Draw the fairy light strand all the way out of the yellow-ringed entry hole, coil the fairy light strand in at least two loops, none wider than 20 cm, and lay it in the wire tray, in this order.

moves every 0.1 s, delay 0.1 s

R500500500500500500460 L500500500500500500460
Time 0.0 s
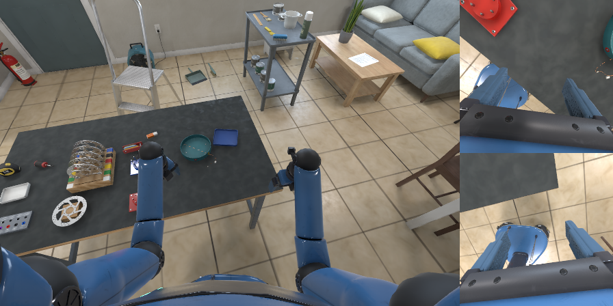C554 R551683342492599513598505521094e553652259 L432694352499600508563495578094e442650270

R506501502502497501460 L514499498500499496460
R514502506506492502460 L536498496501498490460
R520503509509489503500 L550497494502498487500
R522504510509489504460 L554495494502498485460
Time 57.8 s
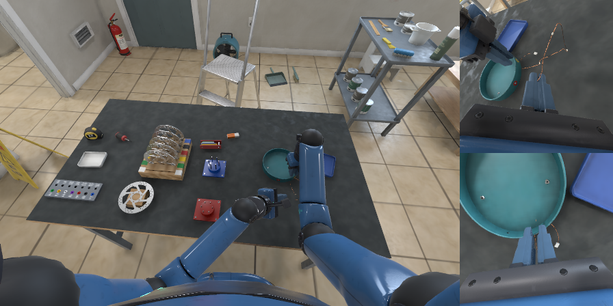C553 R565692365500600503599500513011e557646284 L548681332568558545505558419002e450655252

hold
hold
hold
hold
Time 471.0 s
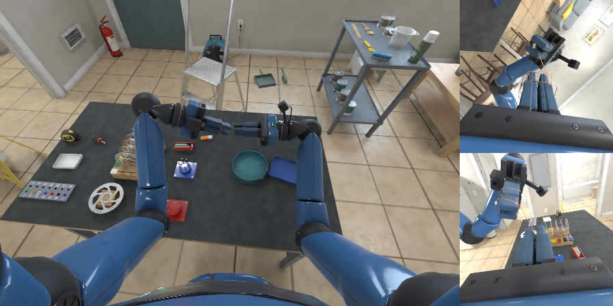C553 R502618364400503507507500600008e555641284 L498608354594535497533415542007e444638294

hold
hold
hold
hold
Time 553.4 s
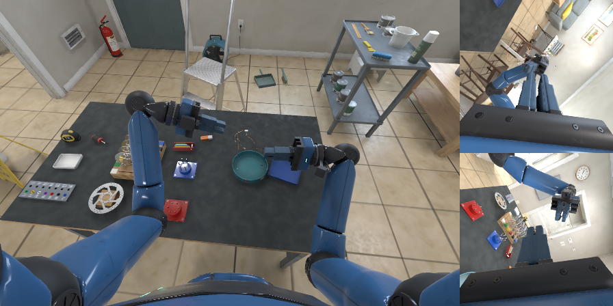C553 R524620342400504507498402522002e560647267 L494607355594535497533415542009e442637295

hold
hold
hold
hold
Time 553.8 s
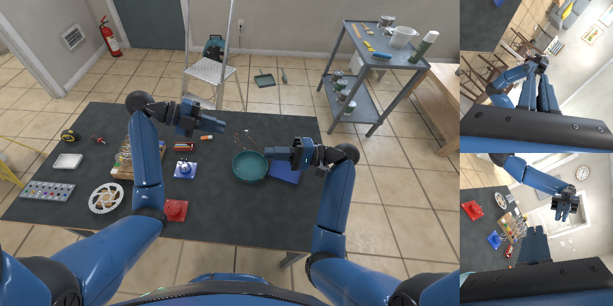C553 R524620342400504507498402522002e560647267 L494607355594535497533415542009e442637295

hold
hold
hold
hold
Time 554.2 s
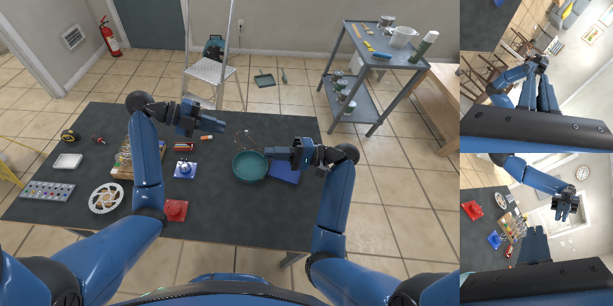C553 R524620342400504507498402522002e560647267 L494607355594535497533415542009e442637295

hold
hold
hold
hold
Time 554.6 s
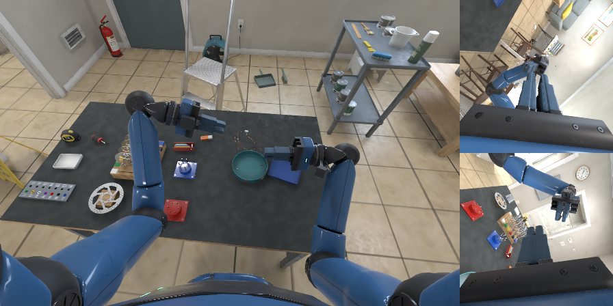C553 R524620342400504507498402522002e560647267 L494607355594535497533415542009e442637295

hold
hold
hold
hold
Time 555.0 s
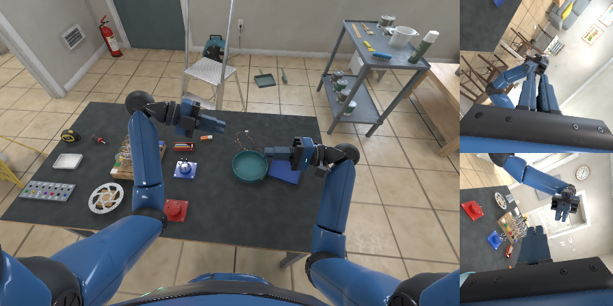C553 R524620342400504507498402522002e560647267 L494607355594535497533415542009e442637295

hold
hold
hold
hold
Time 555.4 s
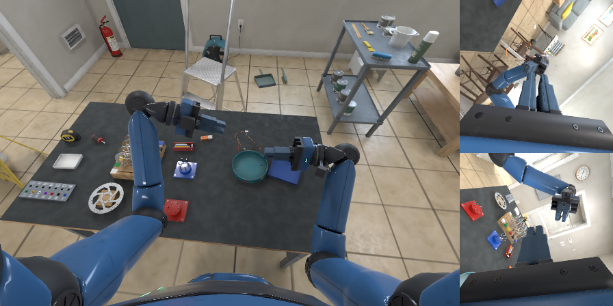C553 R524620342400504507498402522002e560647267 L494607355594535497533415542009e442637295

hold
hold
hold
hold
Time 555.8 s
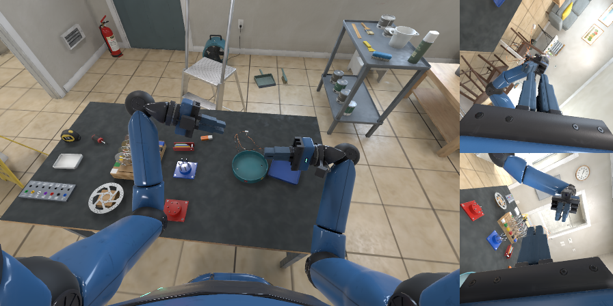C553 R524620342400504507498402522002e560647267 L494607355594535497533415542009e442637295

hold
hold
hold
hold
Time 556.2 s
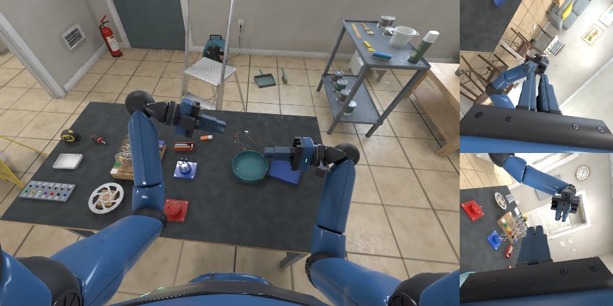C553 R524620342400504507498402522002e560647267 L494607355594535497533415542009e442637295

hold
hold
hold
hold
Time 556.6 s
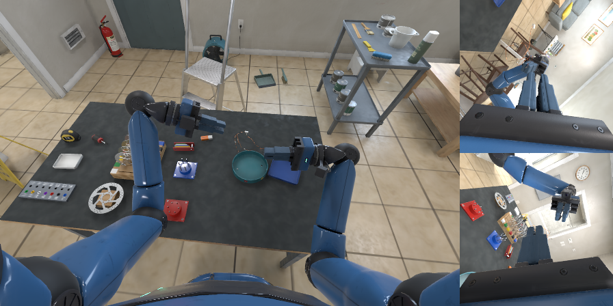C553 R524620342400504507498402522002e560647267 L494607355594535497533415542009e442637295

hold
hold
hold
hold
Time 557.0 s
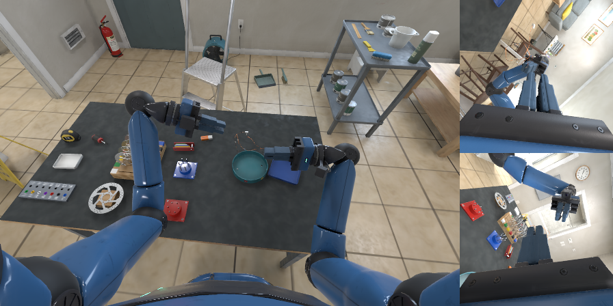C553 R524620342400504507498402522002e560647267 L494607355594535497533415542009e442637295

hold
hold
hold
hold
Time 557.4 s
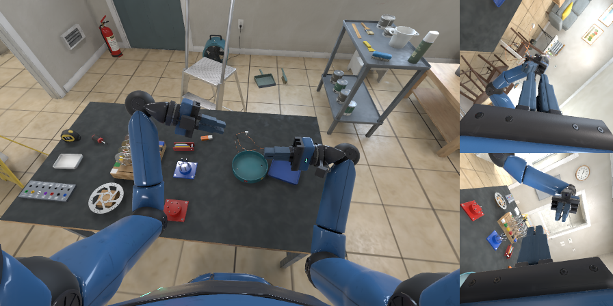C553 R524620342400504507498402522002e560647267 L494607355594535497533415542009e442637295

hold
hold
hold
hold
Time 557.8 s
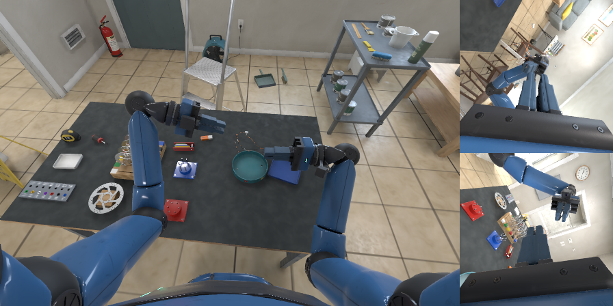C553 R524620342400504507498402522002e560647267 L494607355594535497533415542009e442637295

hold
hold
hold
hold
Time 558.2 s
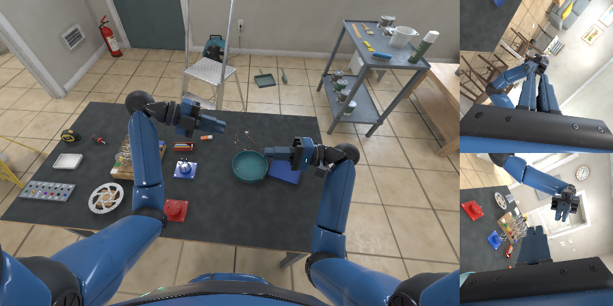C553 R524620342400504507498402522002e560647267 L494607355594535497533415542009e442637295

hold
hold
hold
hold
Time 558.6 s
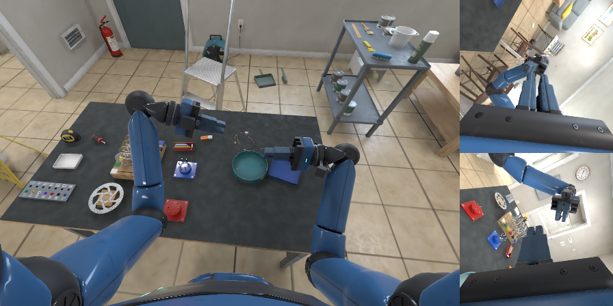C553 R524620342400504507498402522002e560647267 L494607355594535497533415542009e442637295

hold
hold
hold
hold
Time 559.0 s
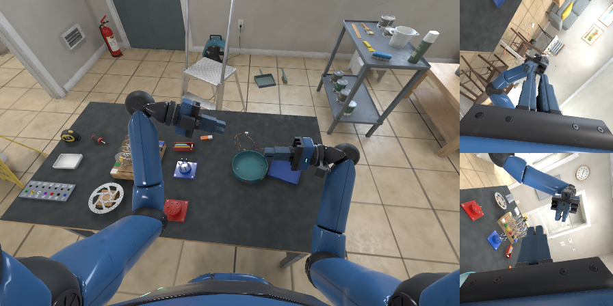C553 R524620342400504507498402522002e560647267 L494607355594535497533415542009e442637295

hold
hold
hold
hold
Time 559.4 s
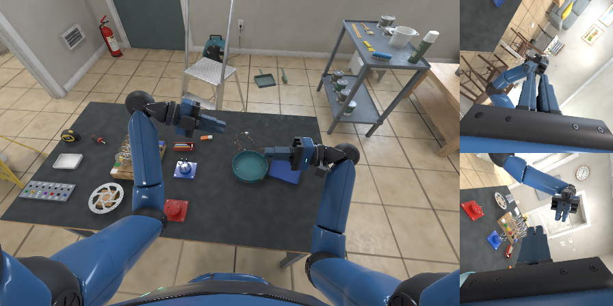C553 R524620342400504507498402522002e560647267 L494607355594535497533415542009e442637295

hold
hold
hold
hold
